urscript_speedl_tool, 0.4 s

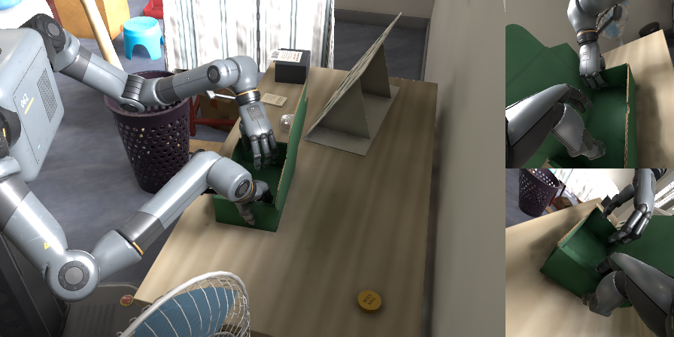R -14 889 872, 13 99 -8, 33 4 94, 5, tips 16 36 121, 24 56 124, 6 58 124, -14 60 120. L -9 827 1035, 2 100 -3, -42 4 91, 70, tips 16 -4 124, 27 -90 125, 6 -90 125, -16 -90 121. Base. Camera 926, -1 64 76, 100 2 0

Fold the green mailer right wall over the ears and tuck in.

speedl(in_tool([0.000, 0.000, 0.000, 0.00, 0.00, 0.00]), a=5) # right
rq_move(254) # right
set_thumb([0.000, 0.000, 0.000]) # right
set_index([0.000, 0.000, 0.000]) # right
set_middle([0.000, 0.000, 0.000]) # right
set_ring([0.000, 0.000, 0.000]) # right
speedl(in_tool([0.051, -0.010, -0.115, 0.14, -0.06, -0.50]), a=5) # left
rq_move(71) # left
set_thumb([0.000, 0.000, 0.000]) # left
set_index([0.000, 0.000, 0.000]) # left
set_middle([0.000, 0.000, 0.000]) # left
set_ring([0.000, 0.000, 0.000]) # left
set_base([0.000, 0.000, 0.002])
